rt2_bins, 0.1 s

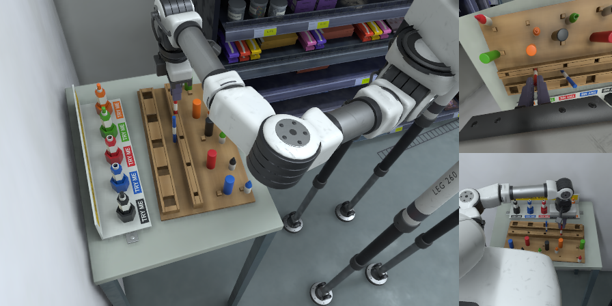R 664 -225 104, 0 1 -100, -5 100 1, 8. Base. Camera 787 392 776, -25 -52 -82, -95 28 11

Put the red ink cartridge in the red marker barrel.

0 128 128 131 128 128 128 240 128 128 128
